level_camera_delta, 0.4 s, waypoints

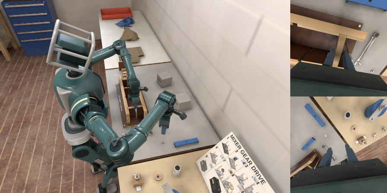R 103 772 596, 1 100 0, -20 0 -98, 42. L -64 945 920, 0 100 0, 22 0 -98, 27. Base. Camera 1065, 0 68 74, 100 -1 0

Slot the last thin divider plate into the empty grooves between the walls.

R500500500500500500500 L498440512501501499501 B500500500
